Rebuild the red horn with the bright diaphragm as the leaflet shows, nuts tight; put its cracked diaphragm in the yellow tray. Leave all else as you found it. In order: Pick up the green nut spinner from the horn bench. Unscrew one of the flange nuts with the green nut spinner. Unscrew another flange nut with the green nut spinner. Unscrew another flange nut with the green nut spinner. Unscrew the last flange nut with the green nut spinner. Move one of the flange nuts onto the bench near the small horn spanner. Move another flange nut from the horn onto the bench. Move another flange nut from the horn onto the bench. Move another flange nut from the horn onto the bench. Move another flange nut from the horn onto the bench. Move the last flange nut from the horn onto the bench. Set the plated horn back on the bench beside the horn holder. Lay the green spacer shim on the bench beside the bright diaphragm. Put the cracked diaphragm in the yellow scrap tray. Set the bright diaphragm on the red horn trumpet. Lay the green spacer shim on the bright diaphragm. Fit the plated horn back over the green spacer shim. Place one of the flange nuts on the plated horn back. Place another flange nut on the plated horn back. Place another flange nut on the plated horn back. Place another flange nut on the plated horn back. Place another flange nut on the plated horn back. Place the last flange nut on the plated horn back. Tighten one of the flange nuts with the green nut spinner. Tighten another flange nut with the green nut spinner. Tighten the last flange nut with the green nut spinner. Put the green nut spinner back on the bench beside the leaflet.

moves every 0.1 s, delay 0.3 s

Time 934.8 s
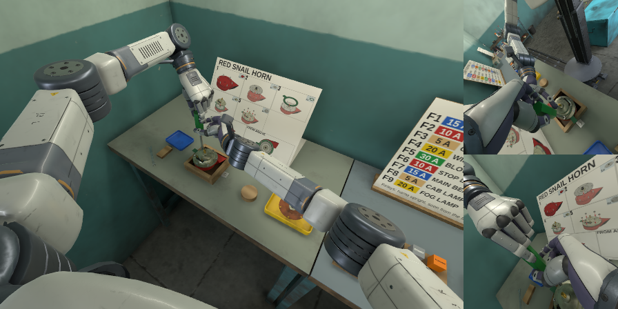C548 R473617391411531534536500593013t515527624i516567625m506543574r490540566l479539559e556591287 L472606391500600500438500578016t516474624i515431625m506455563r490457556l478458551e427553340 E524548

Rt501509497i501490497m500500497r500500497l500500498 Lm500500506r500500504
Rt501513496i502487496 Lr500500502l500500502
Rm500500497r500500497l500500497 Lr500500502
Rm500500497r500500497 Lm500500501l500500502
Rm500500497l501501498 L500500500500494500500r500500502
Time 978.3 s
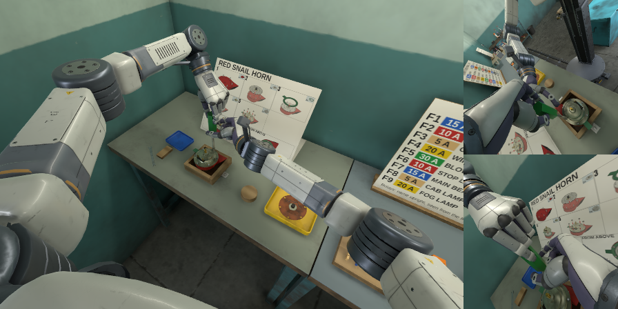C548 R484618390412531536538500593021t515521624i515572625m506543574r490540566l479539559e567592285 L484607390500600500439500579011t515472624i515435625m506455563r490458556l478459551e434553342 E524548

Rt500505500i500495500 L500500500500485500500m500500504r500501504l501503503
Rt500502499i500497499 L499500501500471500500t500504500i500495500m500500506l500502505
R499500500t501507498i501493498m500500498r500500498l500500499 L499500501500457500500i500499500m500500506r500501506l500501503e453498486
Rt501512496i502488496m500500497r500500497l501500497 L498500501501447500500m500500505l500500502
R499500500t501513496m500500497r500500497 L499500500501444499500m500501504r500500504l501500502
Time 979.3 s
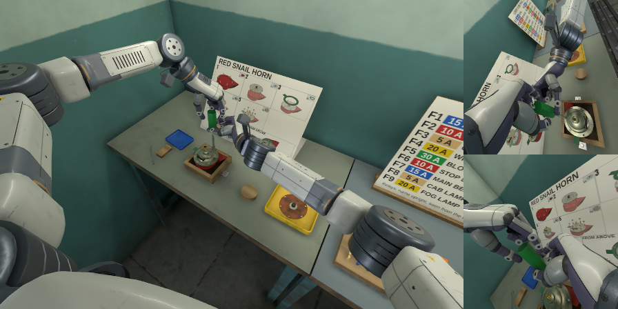C548 R484617390412531536538500593010t515529624i516565625m506543571r490540563l479539556e567591286 L483606390499600500400499495025t515481624i515426626m506456573r490460565l479461557e407550331 E524548

Rm500500497r500501497l500501498 L500500500500462500500l500500501
L499500501500462500500e503488501
Rm500500497l500501498 L500500501500460500500
Rm500501498r499501499 L500499501500459500500
L500500501500454500500
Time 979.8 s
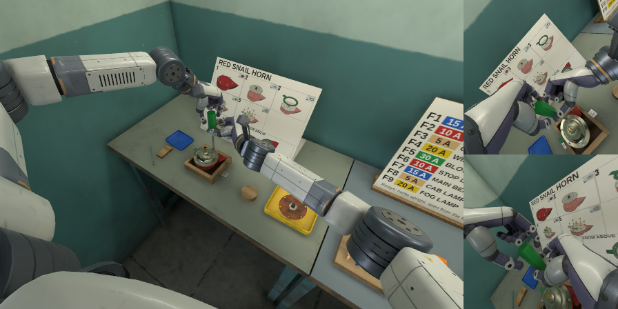C548 R484617390412531536537500593010t515529624i515565625m506543567r490540559l479540553e566592286 L483606391500600500429500430025t515481624i515426626m506456574r490460566l478461559e400544326 E524548

L500500501500448500500e530495518
Rm500501499r500502499l500501499 L500500501500444500500
L500499501500442501500e547493522
L500500500500442501500
L500500500500443501500
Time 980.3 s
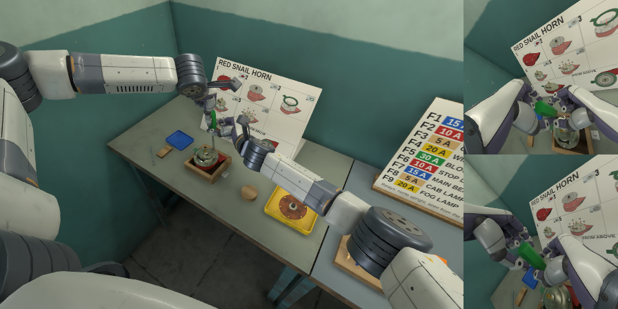C548 R484617390412531536538500593011t515529624i515565625m506544564r490541557l478541551e567592286 L483607391501600499499499400025t515481624i515426626m506456574r490460566l478461560e408541331 E524548

L500501499499443501500e548507514
L500501498499442500500e548503511
L501501498499443500500e547495507
L501500499499446500500e544492504
L501498500500464500500e530493502
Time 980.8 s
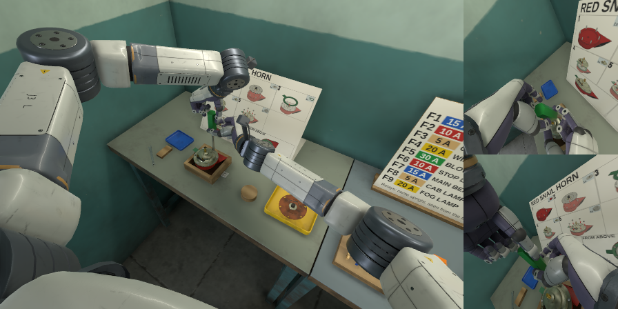C548 R484617390412531536538500593011t515529624i515565625m506545563r490543556l478542550e566592286 L483606391500600501584500446025t515481624i515426626m506456574r490460566l478461560e431541341 E524548

L500499500500484500500
hold
hold
hold
hold
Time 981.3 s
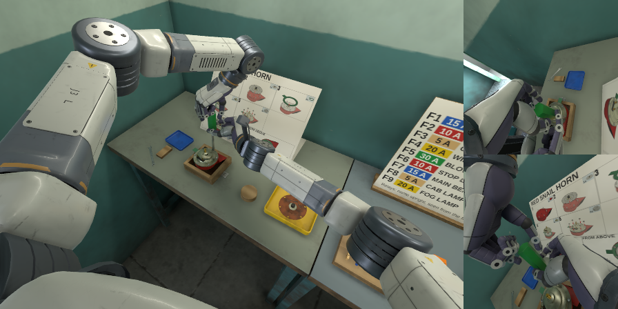C548 R484617390412531536538500593011t515529624i515565625m506545563r490543556l478542550e566592286 L483606391500600500599500517025t515481624i515426626m506456574r490460566l478461560e448538343 E524548

Rt501510498i502490497 Lt500495500i500505500
Rt501504499i501496499 Li500506500
Rt500499500i500501500 Lt500495500i500506500
Rt500497500i500503500 Lt500496500i500506500
Rt500495500i500505500 Lt500496500i500506500
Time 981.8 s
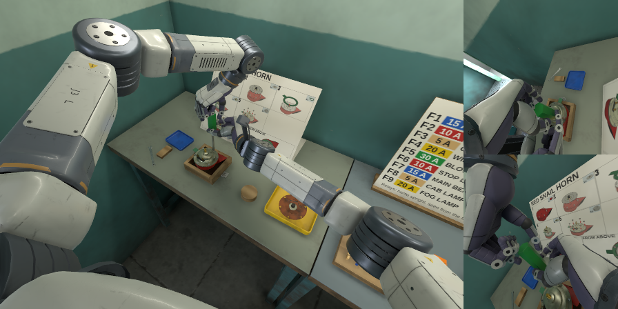C548 R484617390412531536538500593011t515529624i515565625m506545563r490543556l478542550e566592286 L483606391500600500599500517023t515480624i515427626m506456574r490460566l478461560e448538343 E524548

Rt500493500i500507500m500499505r500499502l500499501 Lt500496500i500506500
Rt501495500i500505500m500499506r500498506l501498505 Lt500496500i500506500
Rm500500506r500499504l501497505 Lt500496499i500505498r500500499
Rm500500506r500497504l501498505 Lt501491498i502509497m500500497r500500497l501499498
Rm500499505r500498504l500500503 Lt501486496i502513495
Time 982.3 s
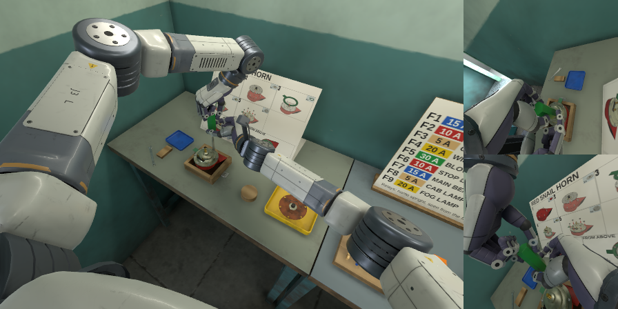C548 R484617390412531536537500593019t514523624i515571625m506545564r490543556l478542551e566592286 L483606391500600500599500517013t515474625i515435626m506456574r490460566l478461560e448539343 E524548

Rm500499504l500500503 Li502512496m500500497r500500497l501499497
Lt501486496i502513496m500500497r500500497
Rr500501502l500500502 Lm500500497r500500497l500500498
Lm500500497r500500497l500500498
L500500500500501500500
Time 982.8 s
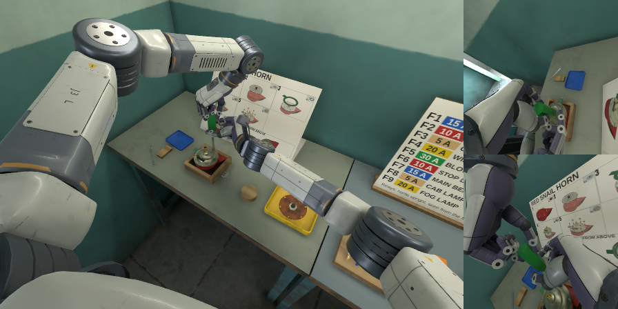C548 R484617390412531536538500593023t515521624i515573625m506543573r490539564l478539558e566592286 L483607391500600500599500517011t515473624i515437625m506456571r490460563l479460557e448539343 E524548

L500500500500509500500m500500497r500499497l500499498
L500500500500519500500
L500500501500535500500t501487497m500500497r500499498l500499498e481487497
L499500501500548500500
R500500499 L500500501500555500500m500499498r500499498l500499498
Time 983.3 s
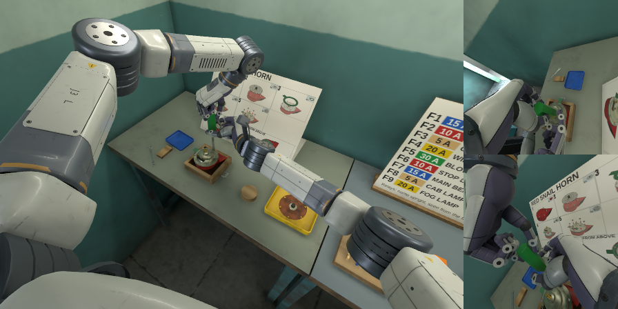C548 R484617390412531536538500593023t515521624i515573625m506543574r490540566l478539559e566592286 L483607391500600500599500512011t515472624i516437625m506456567r490460559l479460554e447538343 E524548

L500500501500556500500e458489490
L501500501500556500500
L501500500500556500500
L501500500500557500500e452501482
L501500500500557500500
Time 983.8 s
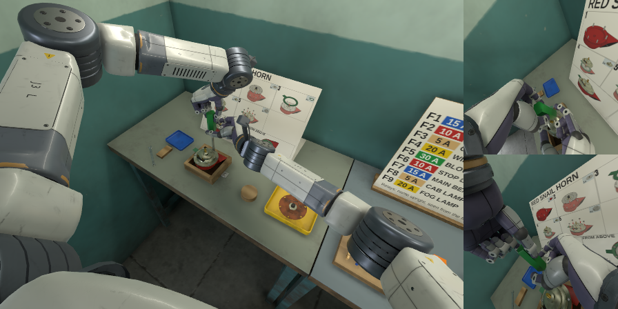C547 R484617390412531536538500593023t515521624i515573625m506543574r490540566l478539560e567592286 L483607391500600500577500436011t515472624i516437625m506455564r490458556l478458551e432532340 E524548

L501500499500553499500
L501500500500549499500e470505484
L501500500500545499500
R501500500 L501500501500539499500
L500501501500536499500
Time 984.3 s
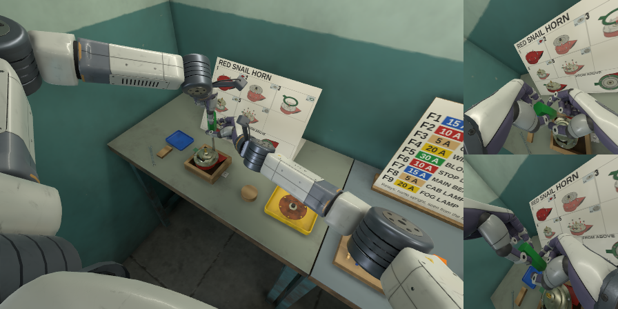C547 R484617390412531536538500593023t515521624i515573625m506543574r490540566l478539560e567592286 L484606391499600500488500401012t515472624i516437625m506455564r490458556l478458551e409533331 E524548

L500500501500535500500e495513499
L500500500500535500500e495523500
L501500500500535500500e499530503
L500500499500536499500e504532506
Re500500500 L500500499500543500500e514532510
